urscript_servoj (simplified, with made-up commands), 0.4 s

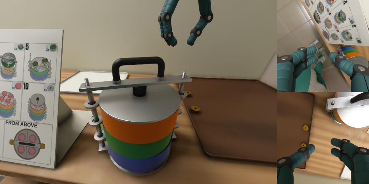R joints 103 49 -77 87 102 -91 -37, 497 -111 237, -1 0 -100, -13 99 0, 32, tips 0 -25 145, 12 24 147, -12 24 147. L joints 132 88 -100 121 -59 89 15, 343 255 335, 0 0 -100, 76 -65 0, 25, tips 0 22 146, 12 -21 147, -12 -21 146. Torso joints 481. Base. Head -1 30. Camera 199 -1 260, 87 -1 -50, -1 -100 0
right: servoj([1.7943, 0.8538, -1.3518, 1.5204, 1.7853, -1.5835, -0.6524])
right: rq_move(190)
right: set_thumb([0.000, -0.025, 0.145])
right: set_index([0.012, 0.024, 0.147])
right: set_middle([-0.012, 0.024, 0.147])
left: servoj([2.3061, 1.5324, -1.7382, 2.1183, -1.0241, 1.5531, 0.2673])
left: rq_move(203)
left: set_thumb([0.000, 0.022, 0.146])
left: set_index([0.012, -0.021, 0.147])
left: set_middle([-0.012, -0.021, 0.146])
set_torso([0.481])
set_base([0.000, 0.000, 0.0000])
set_head([-0.0135, 0.5248])

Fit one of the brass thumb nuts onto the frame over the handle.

right: servoj([1.7515, 0.8585, -1.3812, 1.3405, 1.7499, -1.5623, -0.3364])
right: set_index([0.012, 0.024, 0.146])
left: set_thumb([0.000, 0.021, 0.146])
